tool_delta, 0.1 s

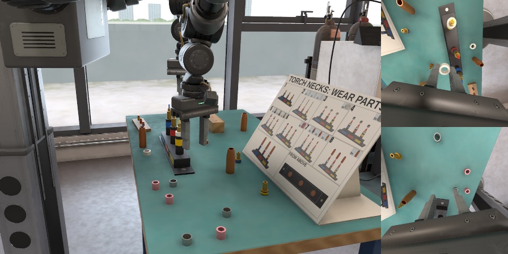R 13 282 740, 0 100 0, -81 0 -58, 42. L -13 223 997, 1 100 0, -98 1 21, 25. Base. Camera 414, 0 31 95, 100 -1 0

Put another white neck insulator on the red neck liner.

R501500499500500500500 L519530507499500500496 B500500500
